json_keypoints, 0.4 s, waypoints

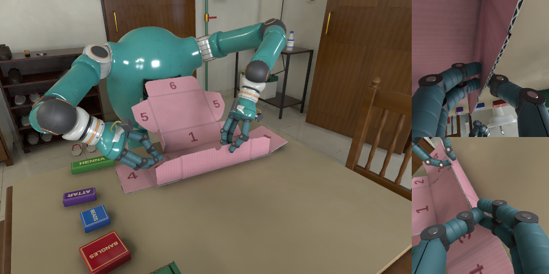R 655 -188 118, 5 80 -60, 82 -37 -44, 0, tips 0 -4 144, 12 4 146, -12 4 146. L 634 45 76, 23 -49 -84, 97 12 20, 0, tips 0 9 144, 12 -6 145, -12 -5 145. Base. Camera 1234 -332 475, -80 39 -46, 44 90 0
{"right": {"points": [649.2, -284.0, 189.1, 646.9, -184.1, 121.9, 663.3, -191.5, 113.2], "thumb": [0.0, -4.2, 144.0], "index": [11.5, 4.2, 146.0], "middle": [-11.5, 3.6, 146.3]}, "left": {"points": [605.5, 104.1, 176.4, 643.2, 46.1, 77.9, 623.8, 43.7, 73.8], "thumb": [0.0, 9.1, 144.1], "index": [11.5, -5.8, 144.6], "middle": [-11.5, -5.3, 144.9]}, "base": [0.0, 0.0, 0.000]}

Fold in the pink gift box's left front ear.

{"right": {"points": [672.7, -275.3, 143.1, 670.0, -175.4, 75.9, 687.2, -182.0, 68.4], "thumb": [0.0, -3.6, 142.8], "index": [11.5, 3.8, 145.9], "middle": [-11.5, 1.9, 145.5]}, "left": {"points": [608.5, 103.9, 173.3, 643.1, 46.1, 73.5, 623.5, 43.8, 70.1], "thumb": [0.0, -11.0, 133.0], "index": [11.5, 4.2, 139.6], "middle": [-11.5, 10.0, 137.5]}, "base": [-0.1, 0.0, 0.000]}
